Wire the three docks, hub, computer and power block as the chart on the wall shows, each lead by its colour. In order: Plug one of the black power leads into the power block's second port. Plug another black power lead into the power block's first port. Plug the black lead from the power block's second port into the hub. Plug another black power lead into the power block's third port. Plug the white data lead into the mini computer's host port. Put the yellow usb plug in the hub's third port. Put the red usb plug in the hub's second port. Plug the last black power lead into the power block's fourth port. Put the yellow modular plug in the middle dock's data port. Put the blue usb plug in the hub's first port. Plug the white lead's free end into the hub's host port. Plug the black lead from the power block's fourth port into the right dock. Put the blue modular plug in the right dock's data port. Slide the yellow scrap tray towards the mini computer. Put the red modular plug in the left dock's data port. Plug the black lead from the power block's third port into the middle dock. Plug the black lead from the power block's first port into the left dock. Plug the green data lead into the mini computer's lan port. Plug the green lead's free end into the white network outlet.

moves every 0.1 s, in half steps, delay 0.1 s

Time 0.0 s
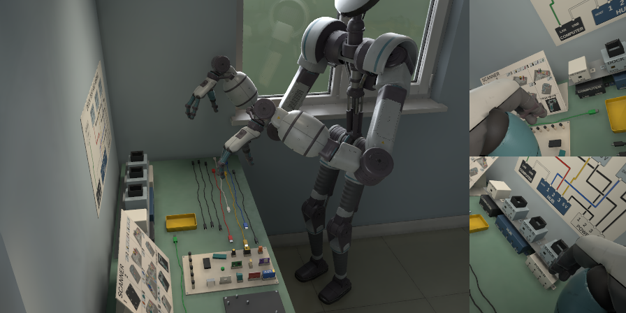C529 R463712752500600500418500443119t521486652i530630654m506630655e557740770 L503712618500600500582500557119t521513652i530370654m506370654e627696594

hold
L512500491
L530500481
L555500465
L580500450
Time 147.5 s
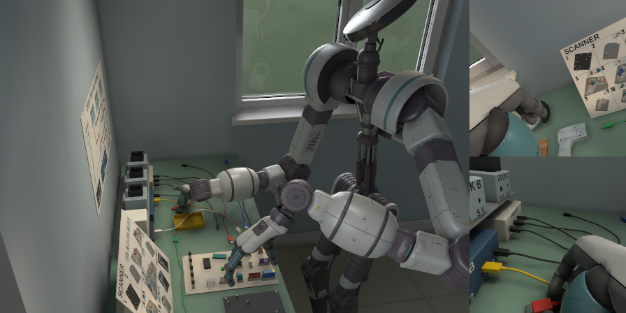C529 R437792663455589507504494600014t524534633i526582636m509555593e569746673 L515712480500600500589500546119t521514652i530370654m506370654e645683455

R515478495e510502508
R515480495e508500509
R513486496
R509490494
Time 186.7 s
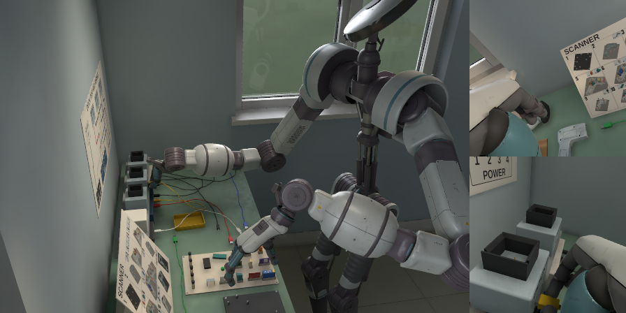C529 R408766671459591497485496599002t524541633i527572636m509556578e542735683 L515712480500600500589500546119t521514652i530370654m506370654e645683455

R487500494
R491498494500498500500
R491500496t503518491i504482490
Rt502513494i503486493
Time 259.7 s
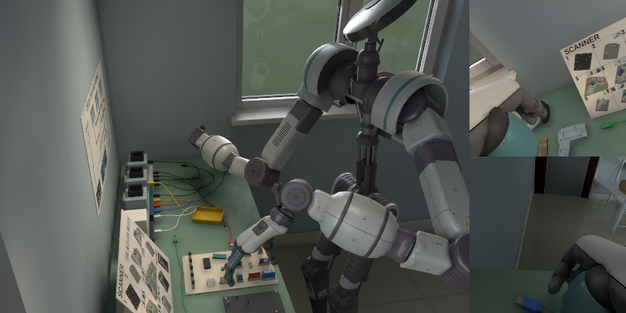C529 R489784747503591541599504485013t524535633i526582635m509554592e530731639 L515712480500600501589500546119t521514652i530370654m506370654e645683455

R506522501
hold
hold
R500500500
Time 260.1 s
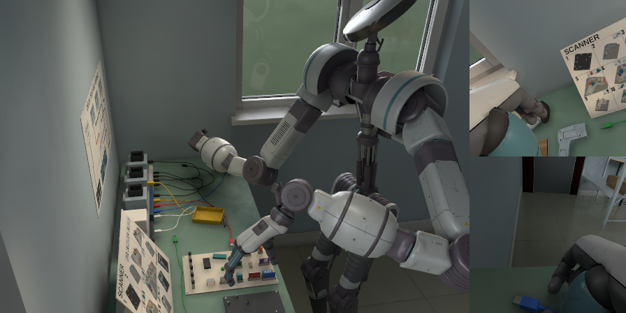C529 R490788748506591542598504479013t524535633i526582635m509554592e528731641 L515712480500600500589500546119t521514652i530370654m506370654e645683455

R500502502
R501504508498502500500
R505506515498504500500
R508512523
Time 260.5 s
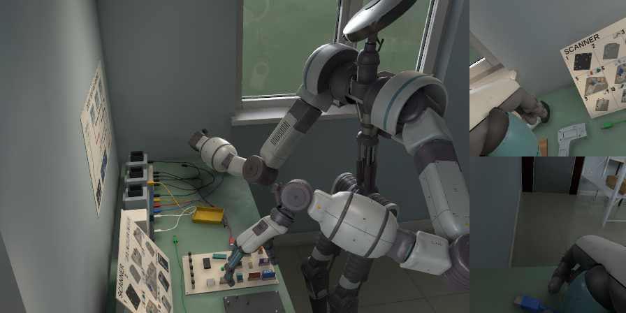C529 R490789749506591541597504478013t524535633i526582635m509554592e528730642 L515712480500600501589500546119t521514652i530370654m506370654e645683455

R509518527500504500500
R509520525500504500500
R506520519
R504518511
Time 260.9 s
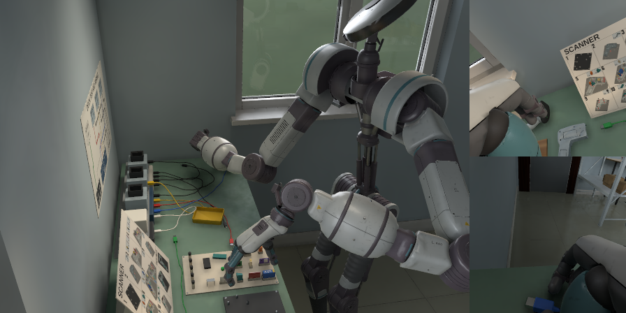C529 R492792753507591541597503475013t524535633i526582635m509554592e527731647 L515712480500600501589500546119t521514652i530370654m506370654e645683455

R501514506
hold
hold
R498502500i499500500
hold
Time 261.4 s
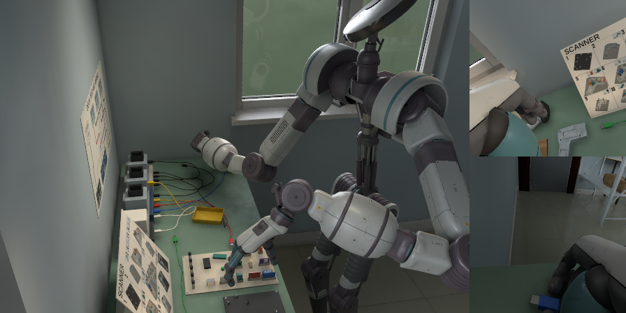C529 R492795755507591541597503475013t524535633i526582635m509554592e528731649 L515712480500600501589500546119t521514652i530370654m506370654e645683455

Rt500502500i500498500
R500504500t500505500i501496501
hold
R500504500498500500500i500496500
Ri500495500
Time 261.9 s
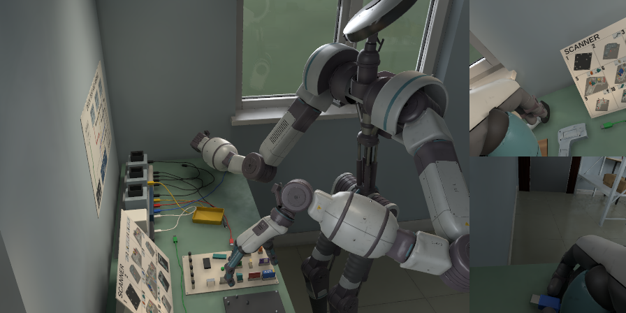C529 R492795755507591541597503475007t524539633i527579635m509554592e528731649 L515712480500600501589500546119t521514652i530370654m506370654e645683455

Rt500501500
Rt500502500i501496500
Rt500503500i500500501
Rt500504498i501495498m500500499
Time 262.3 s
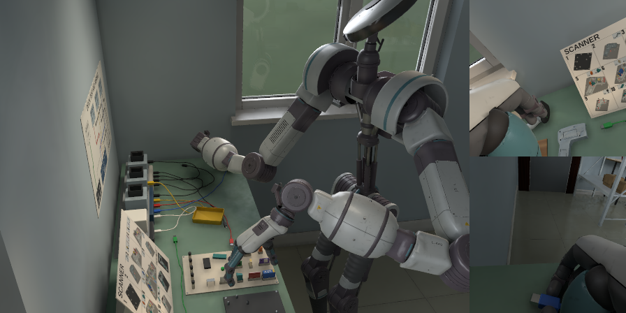C529 R492795755507591540597503475003t525540633i527574635m509554592e527731649 L515712480500600501589500546119t521514652i530370654m506370654e645683455

R500498500t501510495i502489495m500500496
R500490500t502515492i503484491
R498478500t501513494i502487493m500500496
R500470500t501510496i501489495m500500496
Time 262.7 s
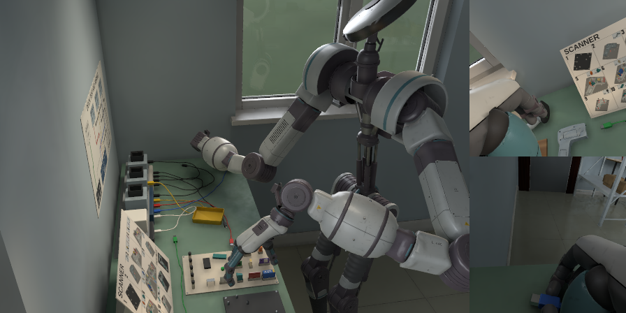C529 R492793755507592540597503475001t525542632i528573635m509554589e527731649 L515712480500600500589500546119t521514652i530370654m506370654e645683455

R500466500t501506498i501492497m500500496e483486485
R502468500m500500496e472478479
R498478500t501507497i502491496m500500496e477482484
Ri502492496m500500496e491494494
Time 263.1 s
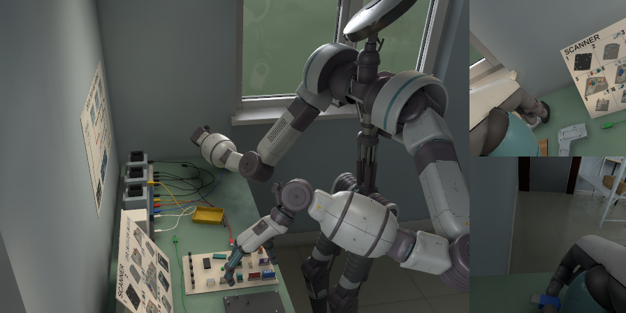C529 R492787754506592539597504475001t524542633i527573635m509554584e524728646 L515712480500600500589500546119t521514652i530370654m506370654e645683455

R500500502m500500496
R500500500m500501497
R500496500
R495480497502492500500
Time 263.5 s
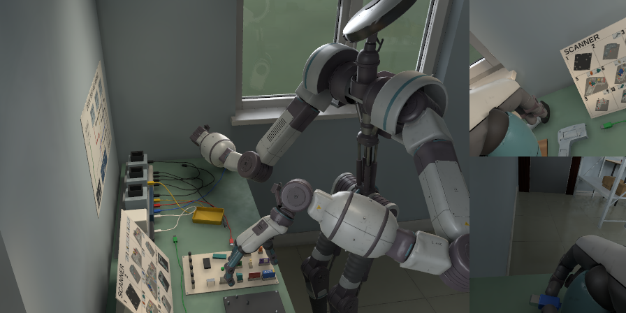C529 R492787755507592540597503475001t524542632i528573635m509555579e523727645 L515712480500600500589500546119t521514652i530370654m506370654e645683455

R486460492502484498500
R474438482500472498500
R461426477500462498500
R447432467500454498500t501508497i501491495m500501500
